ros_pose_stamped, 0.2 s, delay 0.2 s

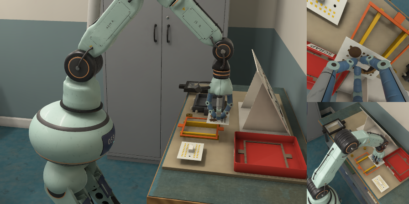R 490 21 109, 0 1 -100, 0 100 1, 9, tips 0 -9 145, 13 7 146, -11 6 146. Base. Camera 509 -1284 617, -19 92 -33, 98 20 1
pose: {position: {x: 0.4895, y: 0.0210, z: 0.1094}, orientation: {x: -0.001, y: 1.000, z: 0.006, w: 0.002}}
gripper: {position: 0.0086}
thumb: {thumb_x: 0.0000, thumb_y: -0.0093, thumb_z: 0.1452}
index: {index_x: 0.0132, index_y: 0.0068, index_z: 0.1460}
middle: {middle_x: -0.0115, middle_y: 0.0056, middle_z: 0.1460}
base: {forward: 0.0000, left: 0.0000, turn_left: 0.000}

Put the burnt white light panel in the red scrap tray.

pose: {position: {x: 0.5497, y: -0.0553, z: 0.1094}, orientation: {x: -0.001, y: 1.000, z: 0.002, w: 0.002}}
gripper: {position: 0.0000}
thumb: {thumb_x: 0.0000, thumb_y: -0.0008, thumb_z: 0.1406}
index: {index_x: -0.0023, index_y: 0.0002, index_z: 0.1375}
middle: {middle_x: 0.0051, middle_y: -0.0009, middle_z: 0.1364}
